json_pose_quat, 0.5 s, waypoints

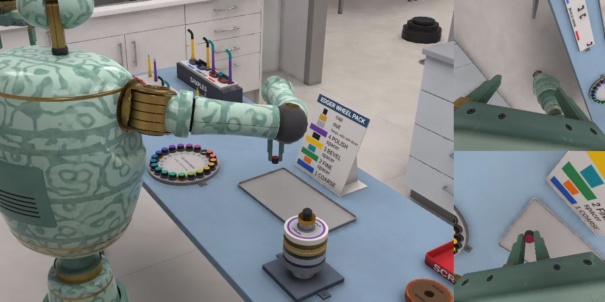R 478 -383 86, 0 0 -100, 34 -94 0, 19. L 394 483 336, 0 0 -100, 23 -97 0, 110. Base. Camera -941 -879 911, 80 37 -47, 42 -91 0
{"right": {"position": [0.478, -0.383, 0.086], "rotation": [0.002, 0.985, 0.173, 0.001], "gripper": 0.019}, "left": {"position": [0.394, 0.483, 0.336], "rotation": [0.000, -0.993, -0.116, 0.001], "gripper": 0.110}, "base": [0.000, 0.000, 0.000]}

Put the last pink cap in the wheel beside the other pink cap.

{"right": {"position": [0.516, -0.186, 0.082], "rotation": [-0.004, 0.908, 0.420, 0.002], "gripper": 0.000}}
